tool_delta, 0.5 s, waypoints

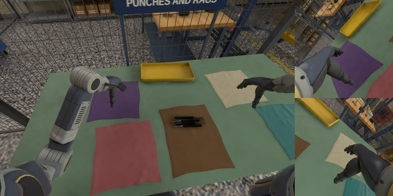R 480 490 393, 0 100 -1, -12 1 99, 96, tips 15 -13 123, 21 106 124, 4 106 126, -13 107 122, -28 105 102. L -143 491 396, 1 100 0, -23 0 -97, 96, tips 15 12 123, 21 -106 124, 4 -106 125, -12 -107 122, -28 -105 102. Base. Head 0 52. Camera 1453, 0 79 61, 100 0 0

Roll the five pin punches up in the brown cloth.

R496497501500501500500t499500500i500500500m500500500r500500500l500500500 L505501498500499500500t500499500i500500500m500500500r500500500l500500500 B463394529
